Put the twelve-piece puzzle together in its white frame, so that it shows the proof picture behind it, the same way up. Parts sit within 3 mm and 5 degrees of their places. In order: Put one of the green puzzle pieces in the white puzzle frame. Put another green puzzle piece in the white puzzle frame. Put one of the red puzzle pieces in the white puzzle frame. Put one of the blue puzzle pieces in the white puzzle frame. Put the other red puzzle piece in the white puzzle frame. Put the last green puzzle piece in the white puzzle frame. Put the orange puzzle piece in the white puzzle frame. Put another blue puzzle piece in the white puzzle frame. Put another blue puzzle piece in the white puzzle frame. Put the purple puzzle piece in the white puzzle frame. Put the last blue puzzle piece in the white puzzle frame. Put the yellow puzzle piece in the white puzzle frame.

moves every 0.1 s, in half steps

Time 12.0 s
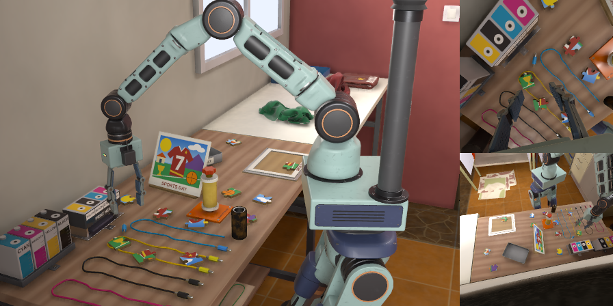C522 R431671574501600500580499560065e499547569

R462582465499490502500
R480564483500494503500
R493542496
R497520500
R499506502
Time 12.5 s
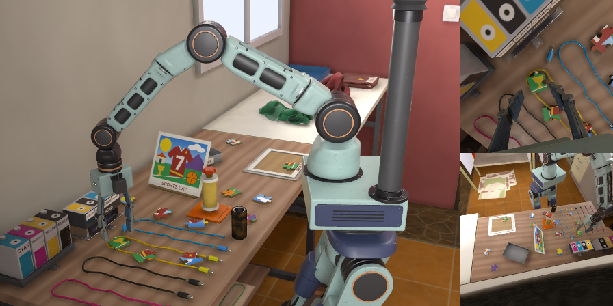C522 R426686569500600500576499565065e491558567

hold
hold
hold
hold
hold
R502516507
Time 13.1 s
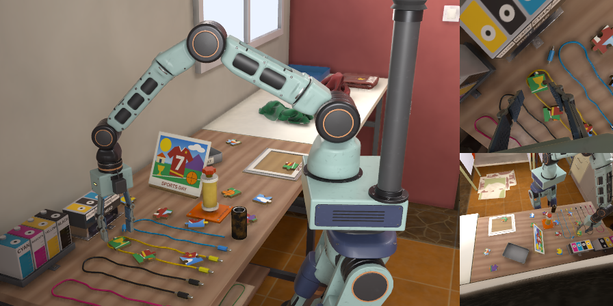C522 R426686569500600500576500565065e492558567

R504530514
R502534513
R499526504500500500495
R500518500
R500512500
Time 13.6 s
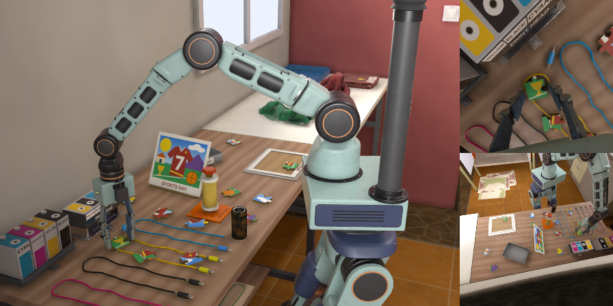C522 R426693571500600500576500565060e489562568

hold
hold
R500500500500500500483
hold
hold
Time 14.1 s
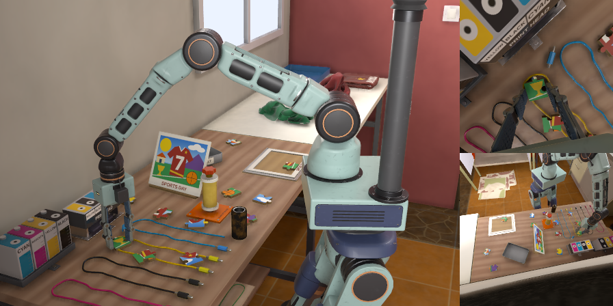C522 R426693571500600500576500565047e489563568

hold
hold
R500500500500500500495
hold
hold
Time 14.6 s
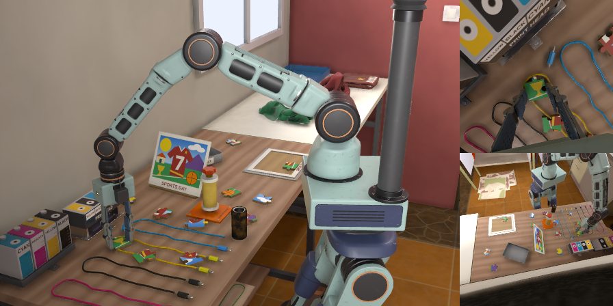C522 R426693571500600500576500565047e489563568

R502480501
R505456504
R514426515500498500500
R525408526500496500500
R540398542500494500500
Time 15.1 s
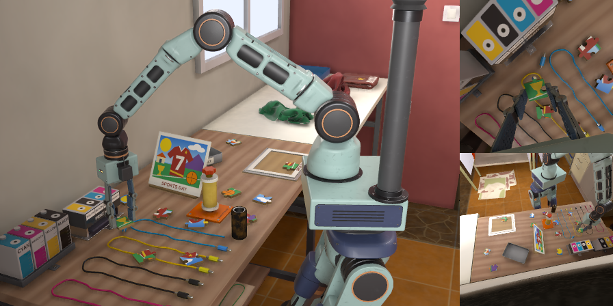C522 R429679574499600501575500566047e496552570

R555406553498494499500
R566416564498494499500
R572428572500492497500
R580440579500492497500
R581452580500492497500
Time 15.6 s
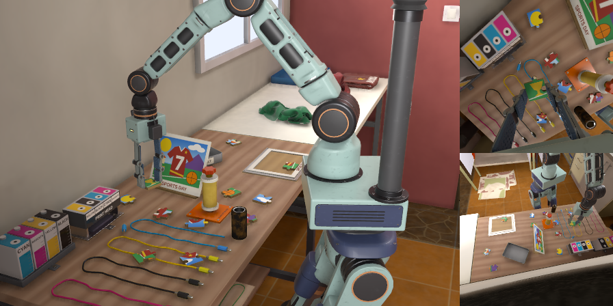C522 R449656594499600500570501571047e515533577

R584462583501492498500
R587468585501492498500
R590476585501492498500
R590484585500490497500
R592490587500490497500
